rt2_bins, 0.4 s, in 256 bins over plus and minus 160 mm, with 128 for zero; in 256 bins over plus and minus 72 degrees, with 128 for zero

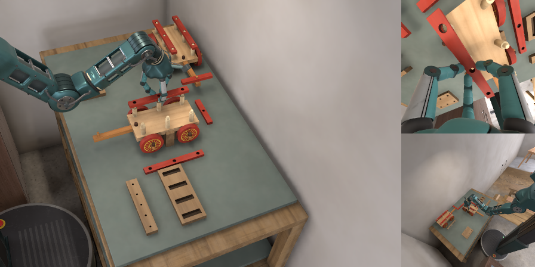R 583 51 963, 0 -5 -100, -85 -52 3, 22, tips 0 -17 150, 22 13 152, -13 8 150. Base. Camera 235 -985 2040, 29 58 -76, 92 -37 7

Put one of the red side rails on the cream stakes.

0 128 128 127 128 128 127 242 128 128 128 128 128 128 128 128 128 128 128 128
